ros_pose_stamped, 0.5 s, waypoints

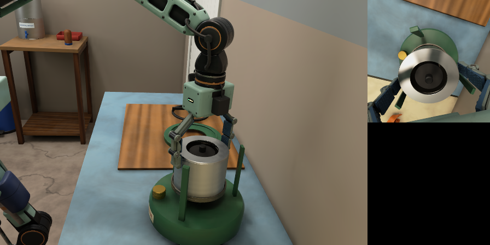R 637 -161 171, 0 0 -100, 86 51 0, 138. Base. Camera 497 -784 568, 13 89 -44, 99 -11 7
pose: {position: {x: 0.6365, y: -0.1609, z: 0.1709}, orientation: {x: 0.494, y: 0.869, z: -0.002, w: 0.002}}
gripper: {position: 0.1377}
base: {forward: 0.0000, left: 0.0000, turn_left: 0.000}

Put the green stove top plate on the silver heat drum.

pose: {position: {x: 0.6370, y: -0.1312, z: 0.2257}, orientation: {x: 0.473, y: 0.881, z: -0.001, w: 0.002}}
base: {forward: -0.0002, left: -0.0002, turn_left: 0.000}
